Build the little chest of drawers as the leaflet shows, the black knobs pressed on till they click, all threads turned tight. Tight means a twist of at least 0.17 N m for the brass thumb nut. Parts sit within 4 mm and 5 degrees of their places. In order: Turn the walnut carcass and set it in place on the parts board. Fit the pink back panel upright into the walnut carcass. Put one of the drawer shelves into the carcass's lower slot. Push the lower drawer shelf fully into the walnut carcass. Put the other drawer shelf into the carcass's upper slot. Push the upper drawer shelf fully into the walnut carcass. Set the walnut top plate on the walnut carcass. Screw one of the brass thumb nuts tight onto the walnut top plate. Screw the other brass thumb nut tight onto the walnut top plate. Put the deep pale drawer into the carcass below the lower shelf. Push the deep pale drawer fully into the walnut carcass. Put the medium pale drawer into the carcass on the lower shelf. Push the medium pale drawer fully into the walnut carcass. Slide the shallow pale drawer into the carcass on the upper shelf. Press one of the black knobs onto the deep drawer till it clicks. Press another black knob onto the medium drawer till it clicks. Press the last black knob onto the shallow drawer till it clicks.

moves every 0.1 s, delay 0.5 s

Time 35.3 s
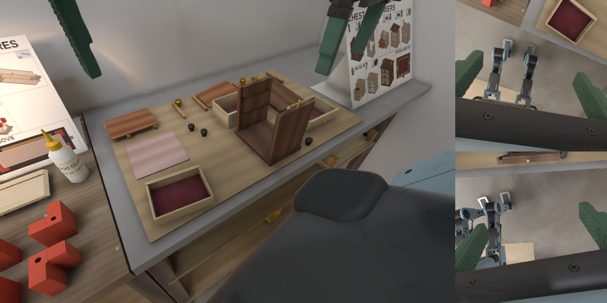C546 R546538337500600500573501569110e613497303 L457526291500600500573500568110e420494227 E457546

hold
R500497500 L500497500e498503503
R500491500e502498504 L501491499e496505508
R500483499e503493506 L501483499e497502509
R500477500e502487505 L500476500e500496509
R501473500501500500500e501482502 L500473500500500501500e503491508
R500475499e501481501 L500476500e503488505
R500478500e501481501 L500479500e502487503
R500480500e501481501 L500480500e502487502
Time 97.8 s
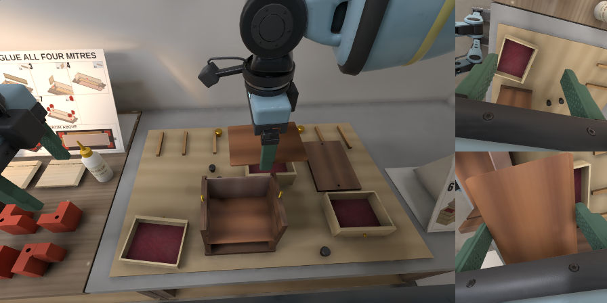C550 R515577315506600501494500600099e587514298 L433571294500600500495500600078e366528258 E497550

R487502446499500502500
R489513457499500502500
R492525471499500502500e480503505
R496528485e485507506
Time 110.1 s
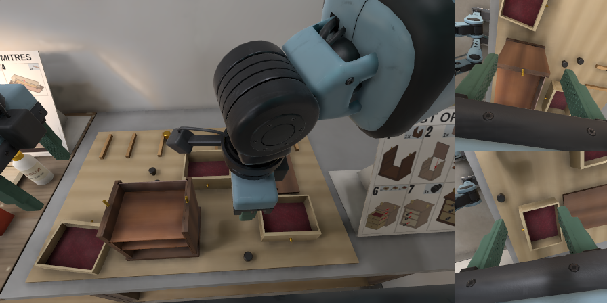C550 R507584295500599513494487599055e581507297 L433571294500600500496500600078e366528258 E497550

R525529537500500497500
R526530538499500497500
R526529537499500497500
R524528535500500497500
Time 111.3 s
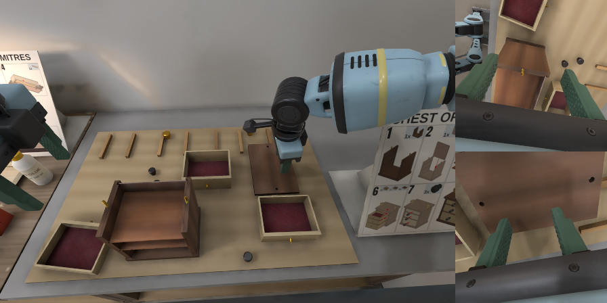C550 R537618339511599508494493600050e592532301 L433571294500600500495500600078e366528258 E497550

R498507500
R497512501500500501500
R496515501
R497513500
R499508500
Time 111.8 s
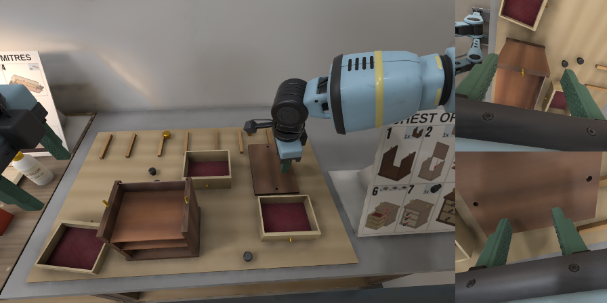C550 R537619340512599509494492600050e592532301 L433571294500600500496500600078e366528258 E497550

R500505500
R500505501
R499505506
R498505512501501500500
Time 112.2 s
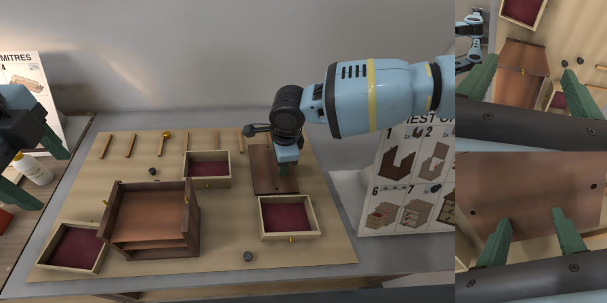C550 R536624340511599508494492600050e591535302 L433571294500600500496500600078e366528258 E497550

R498505516
R498505517501500500500
R499505511
R500504505501500500500
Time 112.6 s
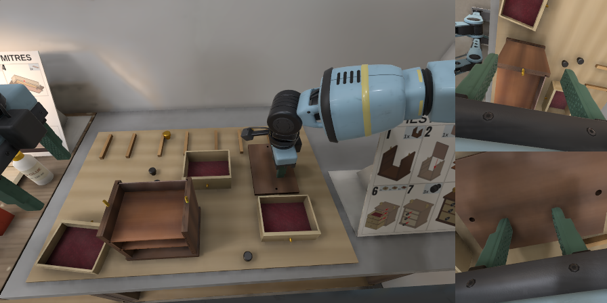C550 R535626340511599509494492599050e590537303 L433571295500600500496500600078e366528259 E497550

R501497502
R501489502e500489499
R500481501
R499479500
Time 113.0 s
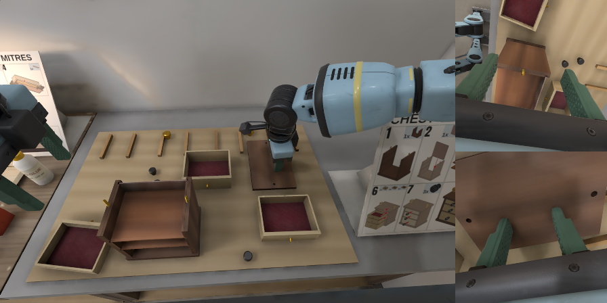C550 R534625346511599509494491599050e588538304 L433571295500600500496500600078e366528259 E497550

R500488499
R501497500
hold
hold
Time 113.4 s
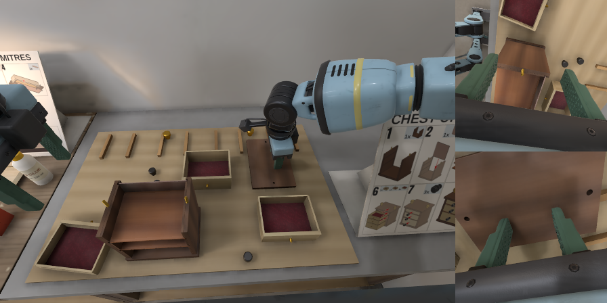C550 R534623346511599510494491599050e588536303 L433571294500600500496500600078e366528258 E497550

R497491507496500501492 L502494500
R494485516492500503500 L507489502501500500462
R493488523489501504500 L521497507503500500500
R493495526486501505500 L534509512504500500500
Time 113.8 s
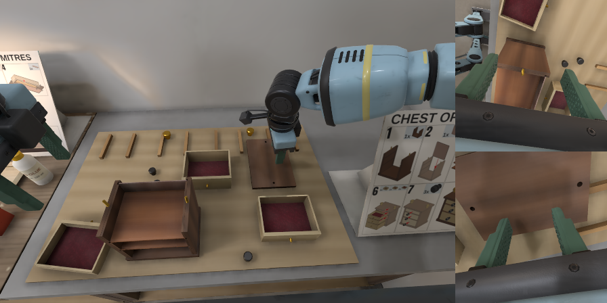C550 R534618346511599510494490599050e589533303 L433571294500600500496500600078e366528258 E497550

R492502526487500505500 L543515515505500500500
R493509522490500504500 L548516517506500500500e534492537
R496509513493500503500 L551517517506500500500
R499505505 L552517517506500500500
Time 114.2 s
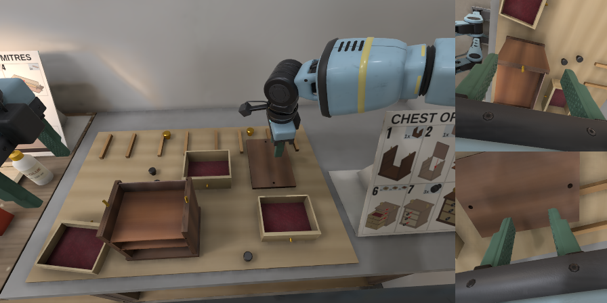C550 R533614350509599505494496600042e587534304 L434569295500600500495499600072e367527259 E497550

L551517516506500500500
L551517517507500500500
L551517517507500500500e549499526
L551518517506500500500
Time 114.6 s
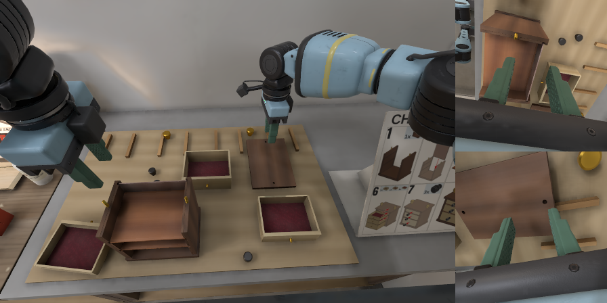C550 R529614360502599485494515599042e572543307 L452574301499600508496492600040e379524274 E497550

L551517518507500500500
L551517518507500499500
L550516517507500499500
R500500500 L550517517507500500500
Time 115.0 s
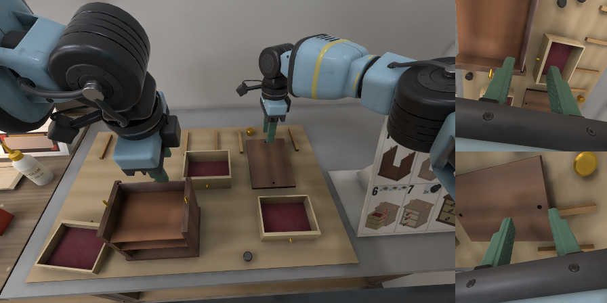C550 R529616362500598482494518598042e569546307 L474581308498599516496483599040e399524289 E497550

L551517517506500500500
L551517517506500500500
L547520517507500500500
L541524515506500500500
